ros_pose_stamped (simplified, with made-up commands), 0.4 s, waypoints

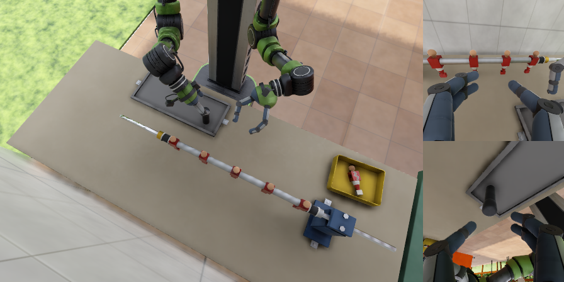R 476 135 146, -31 28 -91, -62 -79 -3, 59, tips 0 -39 146, 12 38 147, -12 38 147. L 498 312 179, 92 -19 -34, -20 -98 0, 51, tips 0 35 145, 12 -34 147, -12 -34 147. Base. Camera 838 361 889, -31 -16 -94, -45 89 -1
right_pose: {position: {x: 0.4760, y: 0.1352, z: 0.1456}, orientation: {x: -0.925, y: 0.316, z: 0.195, w: 0.085}}
right_gripper: {position: 0.0595}
right_thumb: {thumb_x: 0.0000, thumb_y: -0.0388, thumb_z: 0.1456}
right_index: {index_x: 0.0115, index_y: 0.0380, index_z: 0.1468}
right_middle: {middle_x: -0.0115, middle_y: 0.0377, middle_z: 0.1468}
left_pose: {position: {x: 0.4976, y: 0.3124, z: 0.1789}, orientation: {x: 0.815, y: -0.081, z: 0.571, w: 0.058}}
left_gripper: {position: 0.0512}
left_thumb: {thumb_x: 0.0000, thumb_y: 0.0347, thumb_z: 0.1454}
left_index: {index_x: 0.0115, index_y: -0.0336, index_z: 0.1471}
left_middle: {middle_x: -0.0115, middle_y: -0.0336, middle_z: 0.1466}
base: {forward: 0.0000, left: 0.0000, turn_left: 0.000}

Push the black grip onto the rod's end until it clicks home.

right_pose: {position: {x: 0.4776, y: 0.1461, z: 0.1372}, orientation: {x: -0.993, y: 0.114, z: 0.019, w: 0.009}}
right_gripper: {position: 0.0607}
right_thumb: {thumb_x: 0.0000, thumb_y: -0.0394, thumb_z: 0.1452}
right_index: {index_x: 0.0115, index_y: 0.0381, index_z: 0.1467}
right_middle: {middle_x: -0.0115, middle_y: 0.0378, middle_z: 0.1468}
left_pose: {position: {x: 0.4975, y: 0.3123, z: 0.1789}, orientation: {x: 0.815, y: -0.081, z: 0.570, w: 0.057}}
left_gripper: {position: 0.0517}
left_thumb: {thumb_x: 0.0000, thumb_y: 0.0347, thumb_z: 0.1452}
left_index: {index_x: 0.0115, index_y: -0.0343, index_z: 0.1470}
left_middle: {middle_x: -0.0115, middle_y: -0.0336, middle_z: 0.1465}
base: {forward: 0.0000, left: 0.0001, turn_left: 0.000}
